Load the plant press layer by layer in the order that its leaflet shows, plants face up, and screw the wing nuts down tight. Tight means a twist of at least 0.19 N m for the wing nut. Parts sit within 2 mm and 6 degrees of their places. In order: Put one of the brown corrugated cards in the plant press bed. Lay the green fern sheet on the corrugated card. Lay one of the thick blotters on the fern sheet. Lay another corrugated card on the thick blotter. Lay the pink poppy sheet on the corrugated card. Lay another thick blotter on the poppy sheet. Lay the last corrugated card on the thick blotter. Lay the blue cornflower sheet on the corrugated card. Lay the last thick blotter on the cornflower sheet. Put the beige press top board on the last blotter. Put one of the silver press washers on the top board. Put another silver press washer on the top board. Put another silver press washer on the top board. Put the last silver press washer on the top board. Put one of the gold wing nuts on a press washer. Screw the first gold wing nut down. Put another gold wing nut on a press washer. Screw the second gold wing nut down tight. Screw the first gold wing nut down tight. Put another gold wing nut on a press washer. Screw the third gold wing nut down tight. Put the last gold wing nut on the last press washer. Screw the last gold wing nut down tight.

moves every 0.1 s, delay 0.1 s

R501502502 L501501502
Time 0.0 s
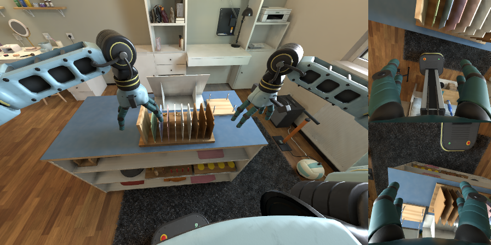C548 R566588334501600500405501469112t519434631i519566631m481566631r481434631e618553283 L461580323500600500595500531112t519566631i519434631m481434631r481566631e409537274 E482548

L501501502 B501497499
B505490494
B510480488
B514469481
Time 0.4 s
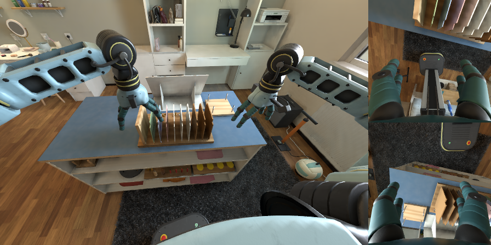C548 R566588335501600501405501469112t519434631i519566631m481566631r481434631e620553285 L462580323500600501595500531112t519566631i519434631m481434631r481566631e411537276 E482548

B518459475
B521450470
B524444467
B527439462
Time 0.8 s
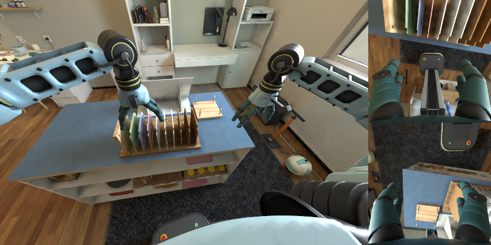C549 R565589332500600500405500469112t519434631i519566631m481566631r481434631e617553279 L461580321499600500595501531112t519566631i519434631m481434631r481566631e406537270 E482548

B528436461
B527435461
B526436462
B525439463
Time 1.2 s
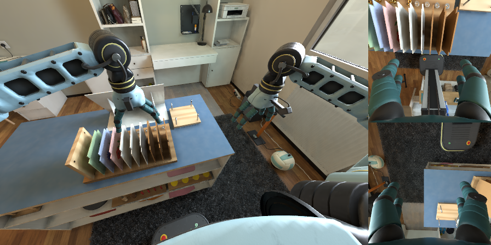C549 R564588330501600500405501469112t519434631i519566631m481566631r481434631e617553278 L460580319500600501595500531112t519566631i519434631m481434631r481566631e404537268 E482548

B524443466
B522449470
B519457474
B515466479
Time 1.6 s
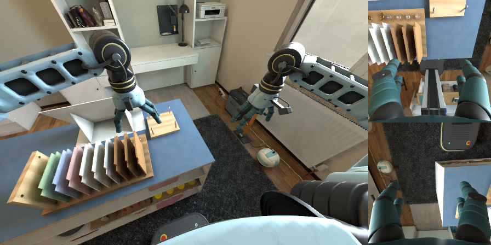C549 R563589330500600500405500469112t519434631i519566631m481566631r481434631e613553276 L459580318499600500595501531112t519566631i519434631m481434631r481566631e400537264 E482548

B510476486
B506487492
hold
hold
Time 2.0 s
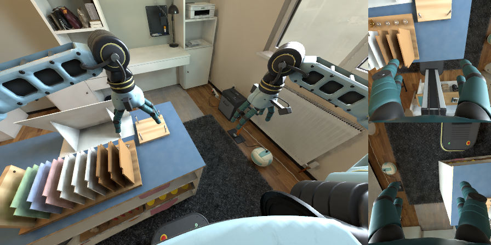C549 R563588330500600500405500469112t519434631i519566631m481566631r481434631e615553278 L459580319499600500595501531112t519566631i519434631m481434631r481566631e402537267 E482548

hold
hold
hold
R494500505501494501500 L494501502t500494500i500506500m500506500r500494500
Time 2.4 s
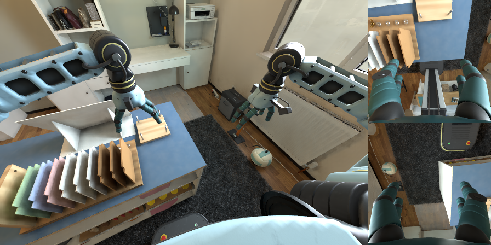C549 R564588330500600500405500469112t519434631i519566631m481566631r481434631e616553278 L460580319500600500595500531112t519566631i519434631m481434631r481566631e403537268 E482548

R483497510503487501500 L483501504501499501500t500488500i500512500m500512500r500488500
R466493521507473501500 L465502509503498501500t500488500i500512500m500512500r500488500
R451491531510462501500 L450504514505497502500t500489500i500511500m500511500r500489500
R441489540513452500500 L437504519506497502500t500489500i500511500m500511500r500489500
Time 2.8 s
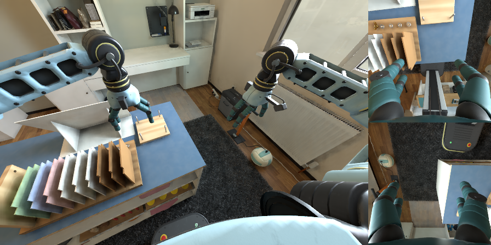C549 R555587336499600505415502448112t519434631i519566631m481566631r481434631e612551285 L451580322499600503595501532090t519552631i519447631m481447631r481553631e399538265 E482548

R435489544514447499500 L431505522506497503500t500489500i500511500m500511500r500489500
R432488546516444498500e460482544 L427504524506496503500t500489500i500511500m500511500r500489500
R431487547517443496500 L426504524507496503500t500489500i500511500m500511500r500489500
R431487547519444494500 L426504523507496503500t500489500i500511500m500511500r500489500
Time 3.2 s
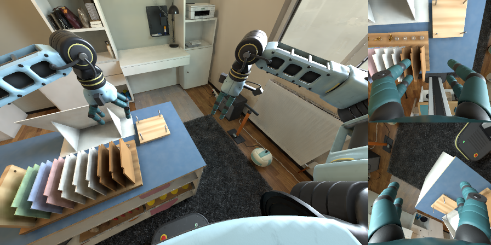C549 R532582353493598520466516407112t519434631i519566631m481566631r481434631e601545299 L426581331496599510593500537060t519537631i519461632m481461632r481539631e393540259 E482548

R431487547520445492500 L425505523507496503500t500488500i500511500m500511500r500489500
R431487546521445490500 L425505523507496503500t500488500i500512500m500512500r500488500
R431487547521446488500 L426504524507496503500t500487500i500512500m500512500r500488500
R432487547522447486500 L426504524507496503500t500494500i500513500m500513500r500487500
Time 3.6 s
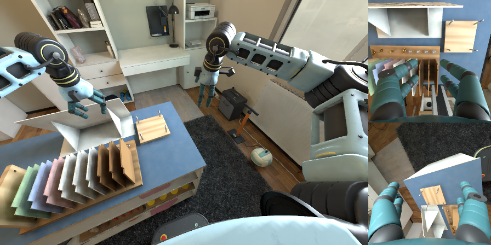C549 R513579367488594532520534408112t519434631i519566631m481566631r481434631e584542310 L405583338493599515592500540035t519523632i519473632m481473632r481527632e389542256 E482548

R432487547523448485500e439490520 L427504523507496503500t500495499i500506499m500506499r500494499
R432488547524448483500e436490515 L429504522508496503500t500498499i500503499m500503499r500497499
R432488547525449481500 L435504520507497503500t500493498i500508497m500508497r500492497
R434488546525452480500 L448503516506497503500t500499500i500503500m500503500r500497500
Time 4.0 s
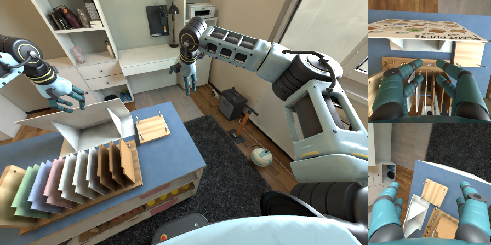C549 R488574385482587546576542451112t519434631i519566631m481566631r481434631e564539316 L380584346490597522590499544018t519516630i519482630m481482630r481518630e390544257 E482548

R438488543524456480500 L464502512t500494498i500511497m500511497r500489497
R451490534521465483500 L480501506503499502500t500502501i500498501m500498501r500502501
R466493524516475487500 Li500497501m500497501r500503501
R482496513511486492500
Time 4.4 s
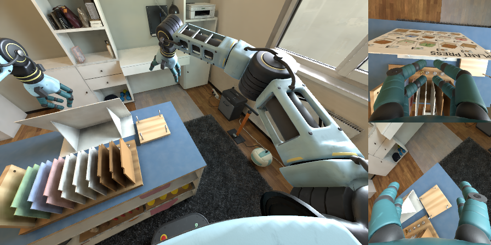C549 R473571395478581554594533489112t519434631i519566631m481566631r481434631e544539315 L372584348489596525589499545017t519517631i519484630m481484630r481516630e393544259 E482548

Li500498501m500498501r500502501
hold
hold
hold
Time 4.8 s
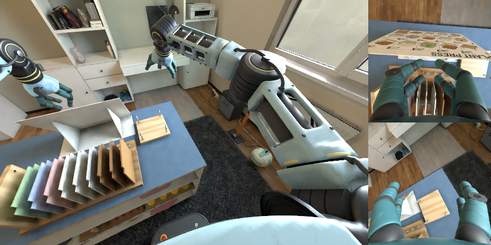C549 R471570397477579557595530496112t519434631i519566631m481566631r481434631e541539315 L372584349488596525589499545020t519518631i519482631m481482631r481518631e392544260 E482548

hold
hold
R501500498
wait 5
R503501498 L503501498
R503501497 L503501497
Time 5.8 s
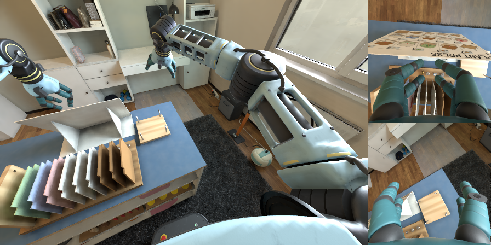C549 R470570397477579558595530496112t519434631i519566631m481566631r481434631e541539315 L372584349488596525589499545020t519518631i519482631m481482631r481518631e393544260 E482548

hold
hold
R502501498
hold
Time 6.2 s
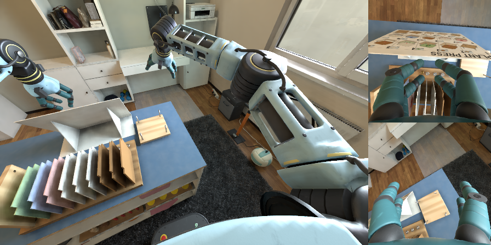C549 R471570397477579558595530496112t519434631i519566631m481566631r481434631e541539315 L372584348488596525589499545020t519518631i519482631m481482631r481518631e392544259 E482548

hold
E507500
E529501
E562503
E594504
E611505
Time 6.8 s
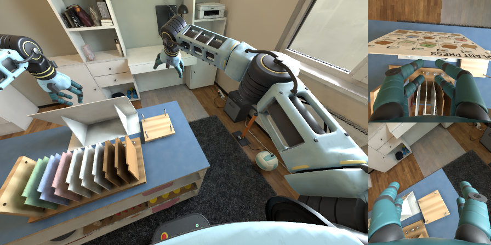C550 R503570399489579561593530478112t519434631i519566631m481566631r481434631e557539306 L398584370493596527596499528020t519518631i519482631m481482631r481518631e400544279 E493549

E608505
L501500498 E583504
hold
hold
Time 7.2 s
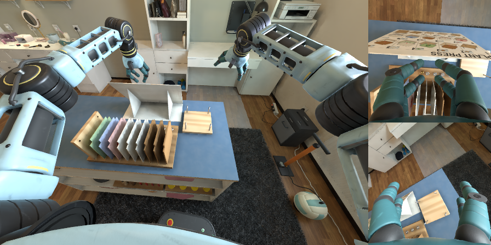C551 R567570385512579561578530445112t519434631i519566631m481566631r481434631e582539279 L458584398504596528599499490020t519518631i519482631m481482631r481518631e426544313 E515550

hold
hold
hold
hold
hold
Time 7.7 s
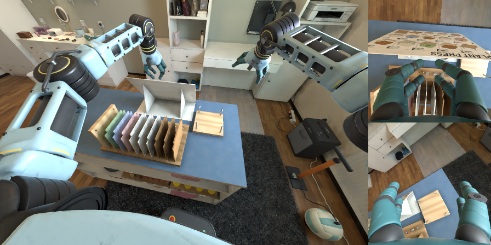C551 R571570384514579560576530443112t519434631i519566631m481566631r481434631e583539276 L463584399504596528599499487020t519518631i519482631m481482631r481518631e429544315 E517550

L504503491
L508506482498500501500
L515512467496501501500
L522518453494501501500e481500495
L528523441492502502500
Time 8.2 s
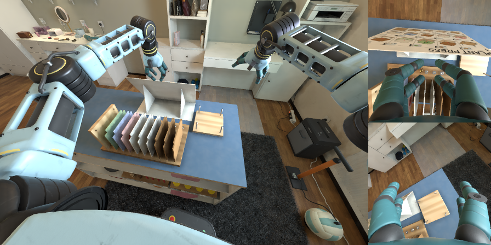C551 R571570384514579560576530443112t519434631i519566631m481566631r481434631e583539276 L466586393504597526599500486020t519518631i519482631m481482631r481518631e423545313 E517550

L531526433491502502500
L533527430490503502500
L533528429489503502500
L533528429489503502500
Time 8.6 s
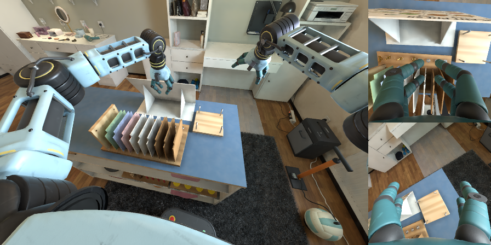C551 R571570384514579560576530443112t519434631i519566631m481566631r481434631e584539277 L476594373502598518599501484020t519518631i519482631m481482631r481518631e418546312 E517550

L533528430489502502500
L532526432490502501500
L530524436490502501500
L524520448492502501500
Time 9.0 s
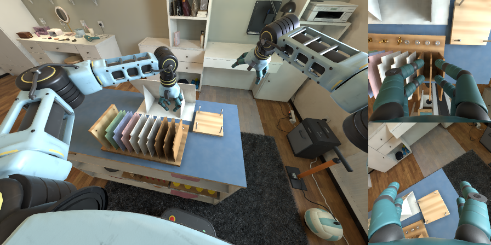C551 R571570384514579560576530443112t519434631i519566631m481566631r481434631e583539277 L486603351500600507598501482020t519518631i519482631m481482631r481518631e418549312 E517550

L518515462494501501500
L510509478496501500500
hold
hold
